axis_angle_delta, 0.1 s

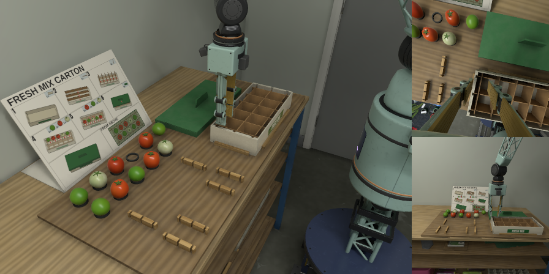R 557 331 125, 1 0 -100, 6 -100 0, 48. Base. Camera 161 1184 695, 39 -72 -58, -88 -48 1

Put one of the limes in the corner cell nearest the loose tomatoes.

position: 3.3 1.1 0.4; rotation: -0.02 0.03 1.00 9.0; gripper: 5.8
base: 0.0 0.0 0.0
